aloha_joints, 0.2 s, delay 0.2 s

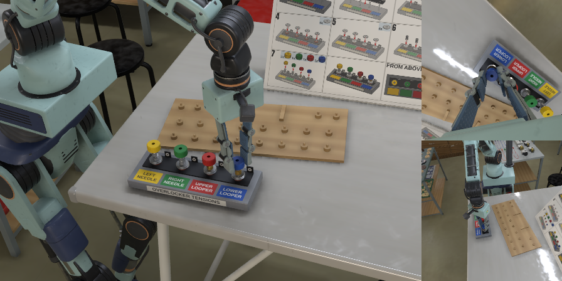R joints 26 35 25 86 -16 62 -147, 568 -83 80, -1 0 -100, -52 -86 0, 26. Torso joints 397. Base. Camera 1003 -885 870, -40 66 -63, 88 46 -8
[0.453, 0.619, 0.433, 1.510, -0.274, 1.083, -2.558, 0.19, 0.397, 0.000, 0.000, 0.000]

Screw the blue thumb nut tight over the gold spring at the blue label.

[0.437, 0.614, 0.409, 1.510, -0.257, 1.079, -2.465, 0.12, 0.397, 0.000, 0.000, 0.000]
